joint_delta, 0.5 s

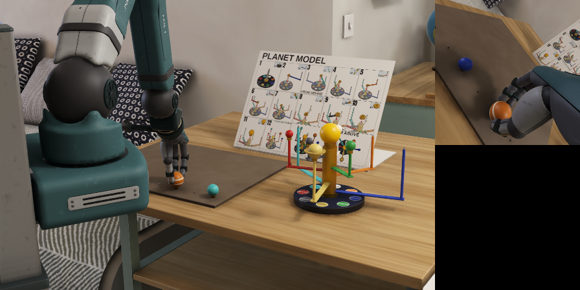R joints -49 36 133 -26 0, 346 347 864, 0 0 -100, 66 75 0, 31, tips 15 21 124, 24 65 126, 6 68 125. Torso joints 677. Base. Camera -169 -1032 1372, 40 87 -29, 91 -42 -3

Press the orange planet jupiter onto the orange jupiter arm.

R501475506519499483t500509499i499499499m500495499 B500500500
